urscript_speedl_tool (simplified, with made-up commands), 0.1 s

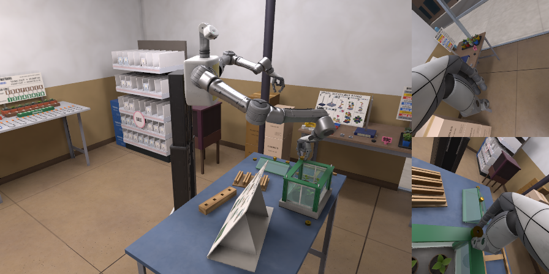R 514 669 1359, 0 100 0, -43 0 90, 10, tips 15 32 134, 17 69 135, 7 47 80, -11 43 71. L 542 466 2111, 0 100 0, -100 0 2, 18, tips 16 -34 134, 26 -68 135, 7 -68 135, -11 -44 71. Base. Camera 851, -1 37 93, 100 2 0

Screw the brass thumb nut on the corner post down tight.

right: speedl(in_tool([0.000, 0.004, -0.002, 0.00, 0.02, 1.34]), a=5)
right: rq_move(255)
right: set_thumb([0.010, 0.049, -0.026])
right: set_index([0.012, -0.047, -0.027])
right: set_middle([0.000, 0.000, 0.000])
right: set_ring([0.000, 0.000, 0.000])
left: speedl(in_tool([0.000, 0.000, 0.000, 0.00, 0.00, 0.00]), a=5)
left: rq_move(211)
left: set_thumb([0.000, 0.000, 0.000])
left: set_index([0.000, 0.000, 0.000])
left: set_middle([0.000, 0.000, 0.000])
left: set_ring([0.000, 0.000, 0.000])
set_base([0.000, 0.000, 0.00])
